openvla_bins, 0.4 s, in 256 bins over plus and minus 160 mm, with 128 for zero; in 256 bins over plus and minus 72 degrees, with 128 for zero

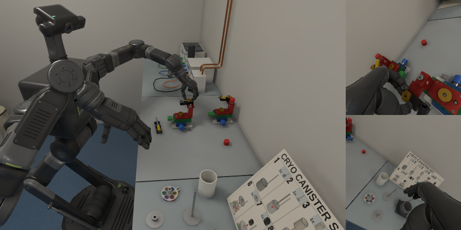R -130 68 579, -2 82 57, 100 0 4, 96, tips 15 -12 123, 21 106 124, 4 106 125, -13 107 122, -28 104 102. L 90 -94 1206, -3 82 58, -95 -20 24, 24, tips 15 -28 124, 24 -67 125, 6 -68 125, -9 -41 58, -22 -40 52. Base. Camera 746, 2 -82 -57

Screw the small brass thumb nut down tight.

128 128 128 128 128 128 255 128 128 128 128 128 128 128 128 128 128 128 128 128 128 128 128 129 127 129 65 84 63 128 128 128 128 128 128 128 128 128 128 128 128 128 128 128 128 128 128
